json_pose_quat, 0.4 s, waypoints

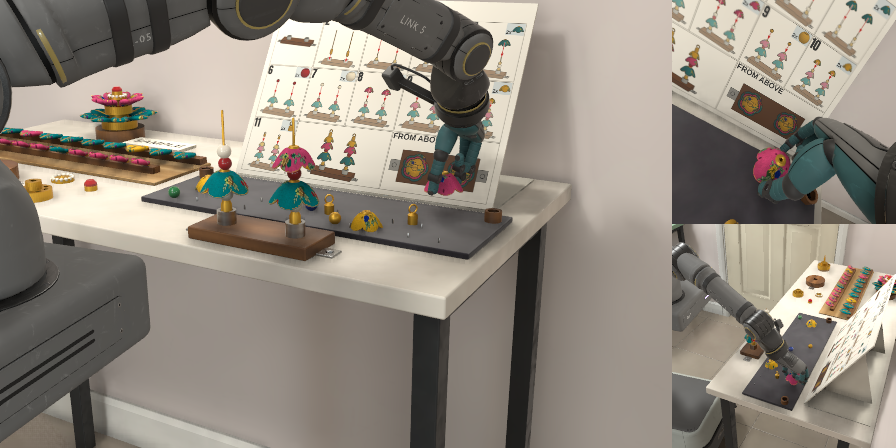R 630 -257 48, -2 26 -97, 95 -29 -9, 31, tips 13 7 105, 12 65 106, 5 37 60. Camera -422 -512 344, 89 35 -31, 36 -93 0
{"arm": {"position": [0.630, -0.257, 0.048], "rotation": [0.111, -0.801, -0.584, -0.071], "gripper": 0.031, "thumb": [0.013, 0.007, 0.105], "index": [0.012, 0.065, 0.106], "middle": [0.005, 0.037, 0.060]}}

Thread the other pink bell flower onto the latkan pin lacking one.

{"arm": {"position": [0.581, -0.184, 0.108], "rotation": [0.112, -0.801, -0.584, -0.071], "gripper": 0.016, "thumb": [0.013, 0.010, 0.105], "index": [0.012, 0.062, 0.106]}}
